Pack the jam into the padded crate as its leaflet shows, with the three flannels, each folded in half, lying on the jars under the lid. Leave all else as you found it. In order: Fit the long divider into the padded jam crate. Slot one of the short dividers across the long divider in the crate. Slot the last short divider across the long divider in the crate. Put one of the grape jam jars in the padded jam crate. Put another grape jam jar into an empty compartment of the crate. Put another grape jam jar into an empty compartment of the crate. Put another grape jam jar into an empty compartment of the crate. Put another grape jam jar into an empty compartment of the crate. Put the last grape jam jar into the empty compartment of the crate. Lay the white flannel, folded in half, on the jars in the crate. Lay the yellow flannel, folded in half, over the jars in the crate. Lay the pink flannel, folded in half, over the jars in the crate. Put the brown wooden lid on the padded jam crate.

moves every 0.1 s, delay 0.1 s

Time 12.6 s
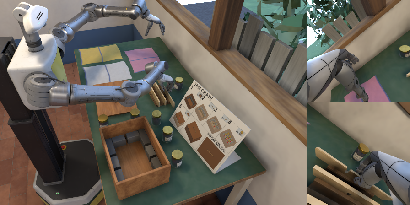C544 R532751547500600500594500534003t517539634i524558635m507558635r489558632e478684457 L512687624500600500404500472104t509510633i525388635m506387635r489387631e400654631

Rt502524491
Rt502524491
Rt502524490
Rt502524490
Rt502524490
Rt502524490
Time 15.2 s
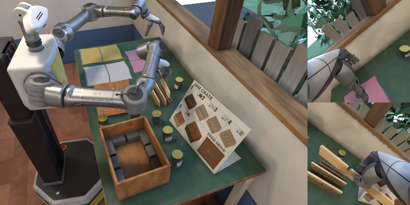C544 R522704518501600500594499535002t517540634i525559635m506558635r489556631e487664424 L512687624500600500404500472104t509510633i525388635m506387635r489387631e400654631

R486500458t500523491
R486500458t500523491
R486500458t500523491e493504461
R486500458500499501500t500523491e490506460
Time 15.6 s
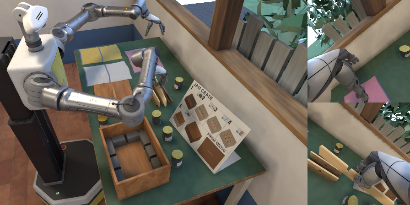C544 R516704501501600500594499535002t517539634i525559635m506558635r489556631e486664407 L512687624500600500404500472104t509510633i525388635m506387635r489387631e400654631

R486500458t500523491
R486500458t500523491
R485502458t500523491
R486500459t500523491
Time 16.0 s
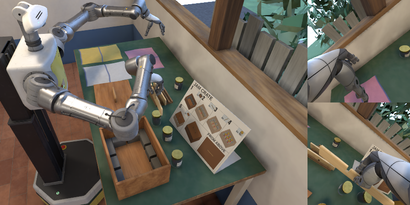C544 R510704484501600500593499536002t517539634i525559635m506558635r489556631e480664389 L512687624500600500404500472104t509510633i525388635m506387635r489387631e400653631

R486500459t500523491m500492496
R486500458t500523491
R486499458t500523491
R486499458500499501500t500523491
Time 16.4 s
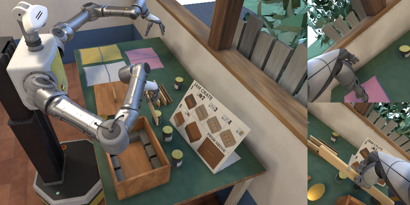C544 R504704467501600500593499536002t517539634i525559635m507558635r489556631e472662372 L512687624500600500404500472104t509510633i525388635m506387635r489387631e400653631

R486500459t499523491
R487500459t499523491
R487500459t499523491
R486499459t499523491
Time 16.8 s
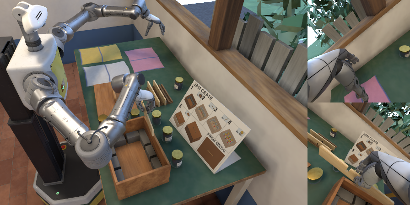C544 R498704450501600500593499537002t517539634i525559635m507557635r489556631e459658356 L512687624500600500404500472104t509510633i525388635m506387635r489387631e400653631

R486499459t499523491
R486499459t499523491
R486499459t499523491
R487499460t499523491
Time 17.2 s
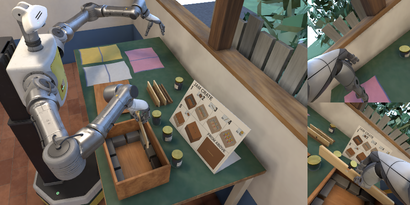C544 R492704432500600500593499537002t517539634i525559635m507557635r489556631e441650342 L512687624500600500404500472104t509510633i525388635m506387635r489387631e400653631

R488499463t499523491
R488500466500499501500t499523491
R489501469t499523491
R491503473500500500500t499523491
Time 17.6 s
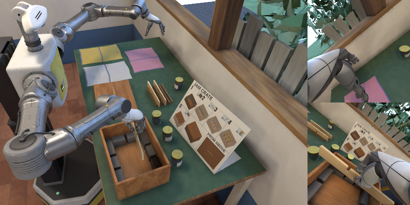C544 R487704417500600500593500537002t517539634i525559635m507557635r489556631e421636335 L512687624500600500404500472104t509510633i525388635m506387635r489387631e400653631

R493507480t499523491
R495513488t499523491
R497515494t499523491
R498513498t499523491
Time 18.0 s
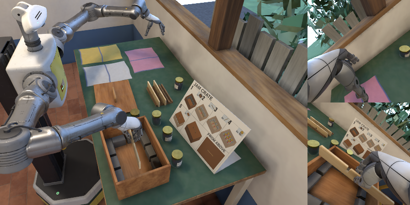C544 R485709410500600500593500537002t517539634i525559635m507557635r489556631e412628335 L511687624500600500404500472104t509510633i525388635m506387635r489387631e400653631

R499508499t499523491
R499503500t499523491
Rt499523491
Rt498523491
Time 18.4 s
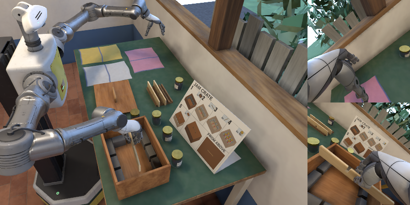C544 R485712410500600500593500537002t517539634i525559635m507557635r489556631e413630335 L512687624500600500404500472104t509510633i525388635m506387635r489387631e400653631

Rt498523491
Rt498523491
Rt498523491
R499500501t498523491
Rt498523491
Rt498523491
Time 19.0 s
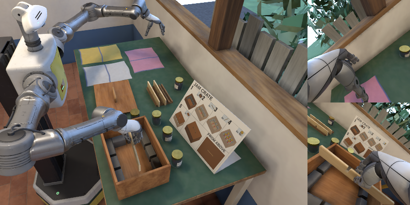C544 R485712410500600500593500537002t517539634i525559635m507557635r489556631e413630335 L512687624500600500404500472104t509510633i525388635m506387635r489387631e400653631

Rt498523491
Rt498523491
Rt498523491
R499501500500498500500t498523491
R499504499500496500500t498523491
R499505499500495500500t498523491
R500505499500495500500t498523491
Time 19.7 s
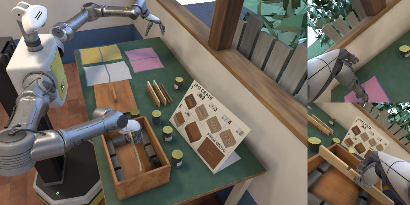C544 R485713410500600500592500540002t517539634i525559635m507557635r489556631e413631335 L512687624500600500404500472104t509510633i525388635m506387635r489387631e400653631

R500504500501496500500t498523491
R500503500501497500500t498523491
R499501500t498523491
R499500500500499500500t498523491
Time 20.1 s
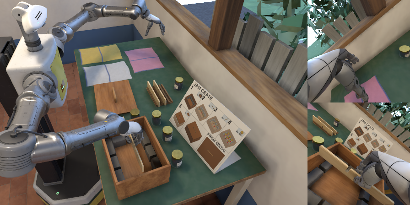C544 R485715410500600501589500545002t517539634i525559635m507557635r489556631e414632334 L512687624500600500404500472104t509510633i525388635m506387635r489387631e400653631

Rt498523491
Rt497523491
Rt497523491
R499501499t497523491
R499504499t497523491
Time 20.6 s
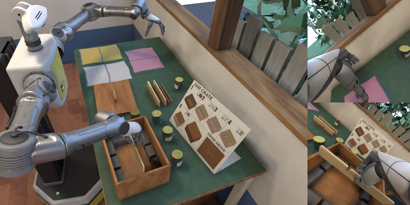C544 R485715410500600501589500546002t517539634i525559635m507557635r489556631e414632334 L512687624500600500404500472104t509510633i525388635m506387635r489387631e400653631

R498505500t497523491
R499505500t497523491
R499505500t497523491
R499505500t497523491
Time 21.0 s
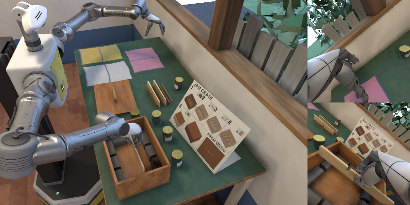C544 R485717410500600501589500546002t517539634i525559635m507557635r489556631e415633334 L512687624500600500404500472104t509510633i525388635m506387635r489387631e400653631

R499505500t497523491
R499505500t497523491
R499505500t497523491
R499505500t497523491
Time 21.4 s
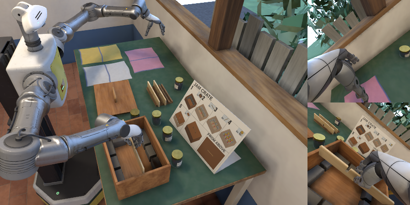C544 R485720410499600501589500546002t517539634i525559635m507557635r489556631e416635334 L512687624500600500404500472104t509510633i525388635m506387635r489387631e400653631

R499505500t497523491
R499504500t497523491
R499504500t497523491r500497499
R499505500t497522491
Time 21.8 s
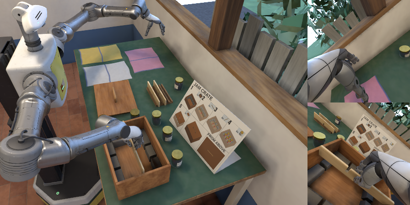C544 R485723410499600501589500546002t517539634i525559635m507557635r489556631e416636334 L512687624500600500404500472104t509510633i525388635m506387635r489387631e400653631

R498506499t497522491
R498505499t497522491
R499505500t497522491
R499505500t496522491
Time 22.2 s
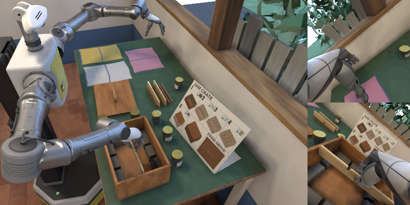C544 R485725410499600501589500546002t517539634i525558635m507557635r488556631e417638334 L512687624500600500404500472104t509510633i525388635m506387635r489387631e400653631

R499505500t496522491
R499505500t496522491
R499505500t496522491
R499505500t496522491
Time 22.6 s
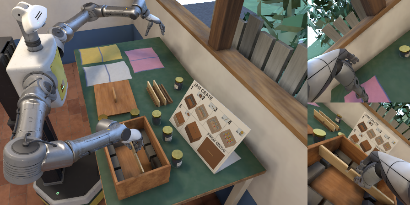C544 R485728410500600501589500546002t517539634i525558635m507557635r488556631e418640334 L512687624500600500404500472104t509510633i525388635m506387635r489387631e400653631

R499505500t496522491
R499505500t496522491
R499505500t496522491
R498504500t496522491
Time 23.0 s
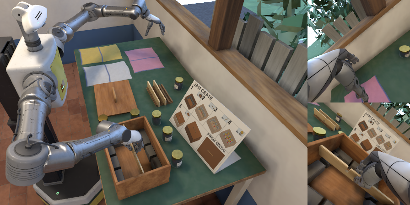C544 R485730410500600501589500546002t517539634i525558635m507557635r488556631e419641334 L512687624500600500404500472104t509510633i525388635m506387635r489387631e400653631

R498504500t496522491m499491495
R499505500t496522491
R500505500t496522491
R499505500t496522491
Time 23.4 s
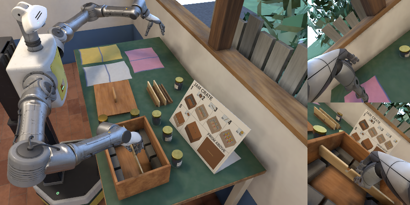C544 R485733410499600501589500546002t517539634i525558635m506557634r488556631e419643333 L512687624500600500404500472104t509510633i525388635m506387635r489387631e400653631

R499505499t496522491m500492496
R499505499t496522491
R499505500t496522492
R499505500t496522491
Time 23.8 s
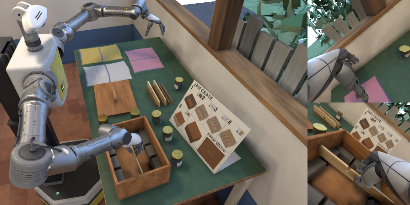C544 R485735410500600501589500546002t517539634i525558635m507557635r488556631e420645333 L512687624500600500404500472104t509510633i525388635m506387635r489387631e400653631

R499504500t495522491
Rt495523491
Rt495522491
Rt495522491
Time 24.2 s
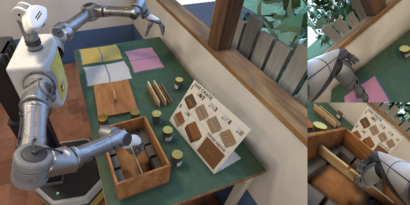C544 R485737410500600501589500546002t517539634i525558635m507557635r488556631e421646333 L512687624500600500404500472104t509510633i525388635m506387635r489387631e400653631

Rt495522491
R499500500t495522491
R499502500t495522491
R499504500t495522492
R499505500t495522492
R499505500t495522491
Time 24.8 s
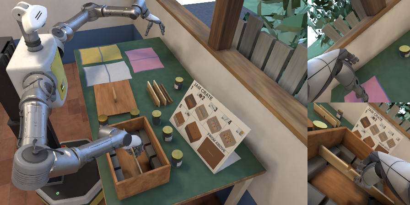C544 R485739410499600501589500546003t517539634i525558635m507557635r488556631e421647333 L512687624500600500404500472104t509510633i525388635m506387635r489387631e400653631

R499505500t495523491i498487495
R499505500t495523491
R499505500t495522491
R499505500t495522491
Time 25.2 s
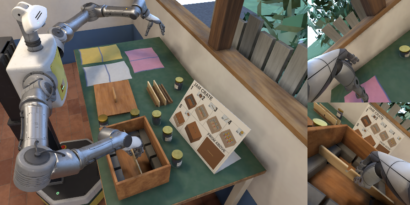C544 R485741410499600501589500546002t517539634i525558635m507557635r488556631e422649333 L512687624500600500404500472104t509510633i525388635m506387635r489387631e400653631

R499505500t495523491
R498505500t495523491
R498505500t495523491
R499505500t495523491
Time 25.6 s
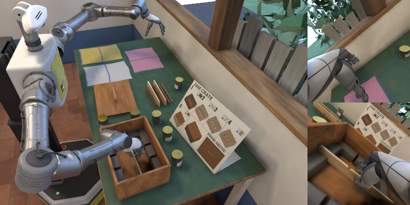C544 R485744410499600501589500546002t517539634i525558635m507557635r488556631e422651333 L512687624500600500404500472104t509510633i525388635m506387635r489387631e400653631

R499505500t495523491
R499505500t495523491
R499505499t495522491
R499505499t495522491r501497499
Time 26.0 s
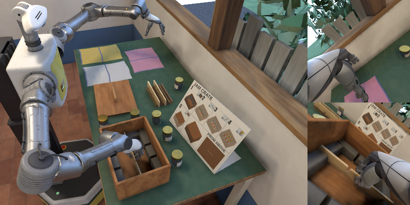C544 R485746410499600501589500546002t517539634i525558635m507557635r488556631e423653333 L512687624500600500404500472104t509510633i525388635m506387635r489387631e400653631

R499505500t495522491
R499505500t495522491i497487494
R499505500t495523491
R499505500t495523491
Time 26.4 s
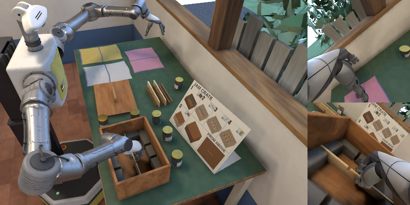C544 R485749410499600501589500546002t517539634i525558635m507557634r489556632e423655333 L512687624500600500404500472104t509510633i525388635m506387635r489387631e400653631

R499505500t495523492
R499499500t495523491
Rt495523491
Rt495523491
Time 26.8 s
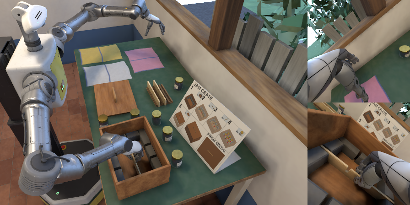C544 R485749410500600501589500546003t517538634i525558635m507557634r489555631e423656333 L512687624500600500404500472104t509510633i525388635m506387635r489387631e400653631

Rt495523491
Rt495523491
Rt495523491
Rt496522492i498489495
Rt497511497i499494498m500497499r500499499
Rt500499500i499500500m500501500r500501500
Ri500501500
R498500499r500501500
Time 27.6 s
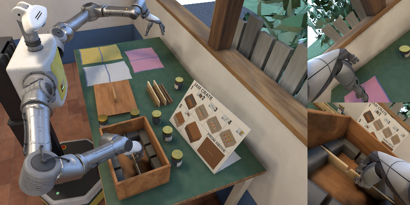C544 R485749410500600501589500546004t516538634i525558635m507557635r489556631e423656333 L512687624500600500404500472104t509510633i525388635m506387635r489387631e400653631

Rt500500499i500501500m500501500r500501500
Rt500499500i500501500m500502500r500502500
R499499500t499495500i500506500m500506500r500506500
Rt499492500i500512499m500511500r500508499
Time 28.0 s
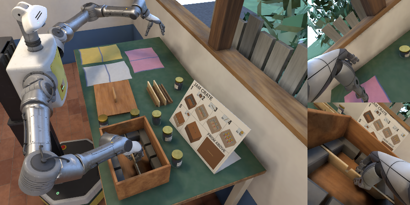C544 R485750410500600501589500546007t516536634i525560635m507559635r489558631e423656333 L512687624500600500404500472104t509510633i525388635m506387635r489387631e400653631

Rt498491500i500513500m500513501r500513500
Rt499495500i500508500r499512500
hold
hold
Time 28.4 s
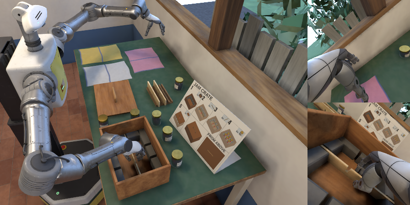C544 R485749410499600501589500546029t515527634i525573635m507572635r489571631e423656333 L512687624500600500404500472104t509510633i525388635m506387635r489387631e400653631

hold
hold
R499498500
R499493500
R499485500
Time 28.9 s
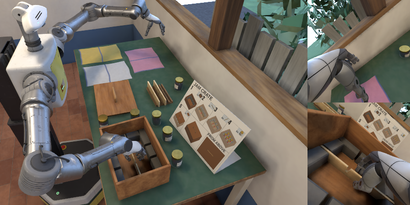C544 R485749410499600501589500546030t515527634i525573635m507573635r488574631e423656333 L512687624500600500404500472104t509510633i525388635m506387635r489387631e400653631

R499476500
R499469500
R499461500
R499455500
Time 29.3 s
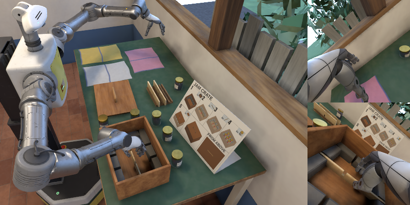C544 R485738410500600501589500546030t515527634i525573635m507573635r488574631e421649333 L512687624500600500404500472104t509510633i525388635m506387635r489387631e400653631

R499453500
R499454502
R502456509
R505461519
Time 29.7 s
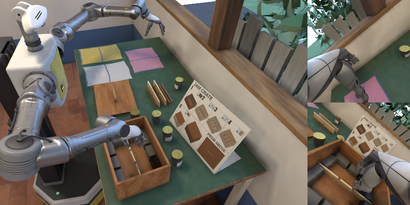C544 R485719411500600501589500546030t515527634i525573635m507573635r488574631e416635334 L512687624500600500404500472104t509510633i525388635m506387635r489387631e400653631

R509475531
R511489540500501500500
R512497544
R512500545
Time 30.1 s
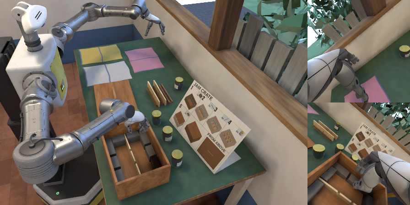C544 R489710424499600501589500545030t515527634i525573635m507573635r488574631e425642336 L512687624500600500404500472104t509510633i525388635m506387635r489387631e400653631

R512501546
R512501546500501499500e551532532
R512501545e548526538
R512501545e544522539
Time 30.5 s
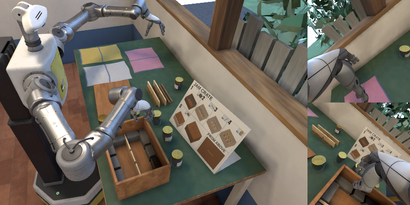C544 R496711444499600501590500544030t515527634i525573635m507573635r488574631e446658346 L512687624500600500404500472104t509510633i525388635m506387635r489387631e400653631

R511501545
R511501545
R512500545500501499500
R512501544
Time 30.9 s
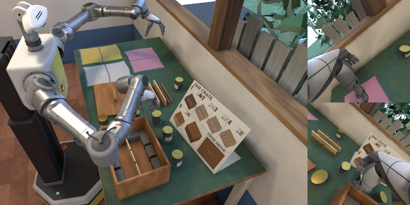C544 R501712463499600500590500544030t515527634i525573635m507573635r488574631e464666362 L512687624500600500404500472104t509510633i525388635m506387635r489387631e400653631

R512501544
R512501544500501499500
R512501544
R511501544
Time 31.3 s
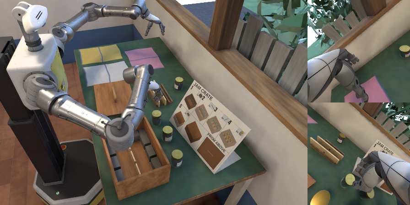C544 R507712482500600500590500543030t515527634i525573635m507573635r488574631e476670382 L512687624500600500404500472104t509510633i525388635m506387635r489387631e400653631

R512501544
R512501544
R512501543501501499500e510505546
R512501543e507506546
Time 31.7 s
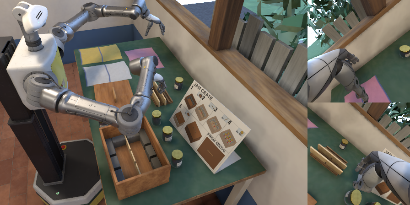C544 R513713501500600499590501543030t515527634i525573635m507573635r488574631e483671401 L512687624500600500404500472104t509510633i525388635m506387635r489387631e400653631

R513501543500501499500
R513501543
R512504543501501499500
R512509541
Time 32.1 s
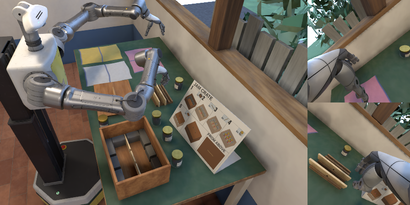C544 R519714520500600499591501541030t515527634i525573635m507573635r488574631e486671421 L512687624500600500404500472104t509510633i525388635m506387635r489387631e400653631

R511519536
R509529529e493518532
R506535518
R503538508
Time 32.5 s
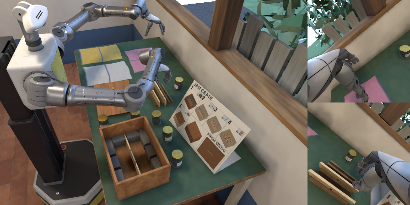C544 R523724535499600499591501541030t515527634i525573635m507573635r488574631e485674437 L512687624500600500404500472104t509510633i525388635m506387635r489387631e400653631

R501537502
R500535498
R500531498
R500527498
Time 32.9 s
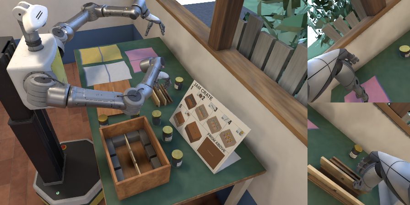C544 R524739537500600499591500541030t515527634i525573635m507573635r488574631e483682440 L512687624500600500404500472104t509510633i525388635m506387635r489387631e400653631

R499523498e494516503
R499519498e494516503
R499515498e496511504
R499511499
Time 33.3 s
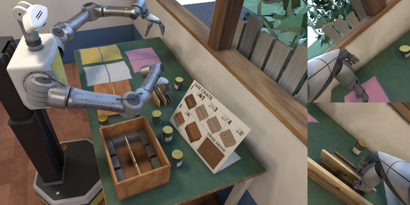C544 R524749537500600500591500541030t515527634i525573635m507573635r488574631e481688441 L512687624500600500404500472104t509510633i525388635m506387635r489387631e400653631

R499506499
hold
hold
hold
hold
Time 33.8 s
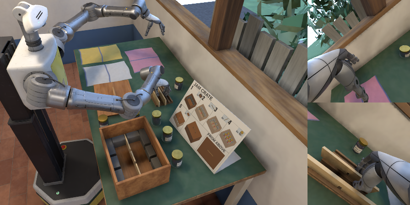C544 R524751537500600500591500541030t515527634i525573635m507573635r488574631e480690441 L512687624500600500404500472104t509510633i525388635m506387635r489387631e400653631

hold
hold
R499498498
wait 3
Rt501503500i500497500m500496500r500497500
Rt501505500i500496500m500495500r500495500
Ri500496500m500494500
